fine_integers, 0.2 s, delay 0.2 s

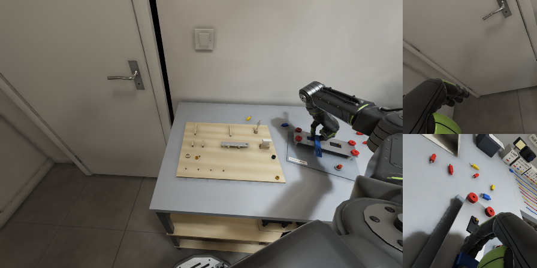R 343 -684 64, -4 1 -100, -72 -69 2, 14, tips 16 32 124, 23 60 126, 8 60 125, -10 43 56, -22 42 51. L 377 273 375, 0 0 -100, -100 0 0, 96, tips 15 12 123, 21 -106 124, 4 -106 125, -13 -107 122, -28 -104 102. Base. Head -23 46. Camera 95 -31 575, 64 -27 -72, -39 -92 0
34314,-68444,6356,28850,-12342,-670,1381,1558,3151,12425,2319,6016,12562,796,6049,12512,-1043,4253,5581,-2185,4163,5111,37688,27312,37536,22230,-22182,8,9600,1504,1197,12309,2110,-10565,12424,399,-10619,12530,-1255,-10691,12154,-2814,-10437,10222,0,0,0,-4004,7979

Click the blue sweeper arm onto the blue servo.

34254,-68280,5603,28874,-12324,-760,27,1837,6174,11148,2070,4409,11959,575,4501,11755,-1066,4281,5543,-2142,4159,5112,37699,27328,37538,22227,-22179,-7,9600,1500,1196,12309,2112,-10564,12424,399,-10618,12530,-1257,-10692,12154,-2816,-10437,10222,5,4,1,-4000,7978
